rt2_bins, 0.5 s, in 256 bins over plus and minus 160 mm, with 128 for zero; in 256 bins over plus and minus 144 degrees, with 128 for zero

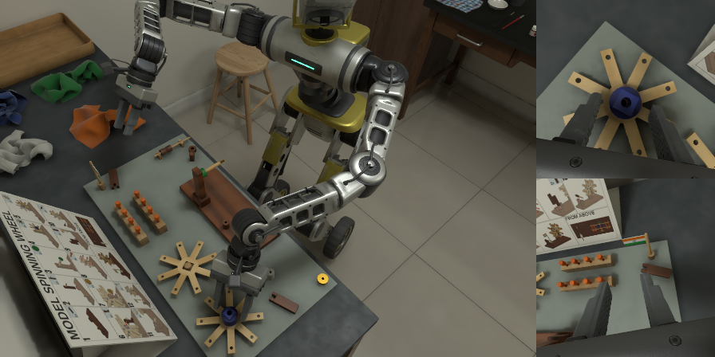R 531 -269 204, 64 0 -76, -12 -99 -10, 34. L 698 213 62, 49 10 -87, 21 -98 0, 54. Base. Camera 944 473 938, -52 -36 -77, -59 81 2

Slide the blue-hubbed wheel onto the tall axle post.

0 128 128 128 128 128 128 176 134 129 118 128 128 128 129 128 128 128
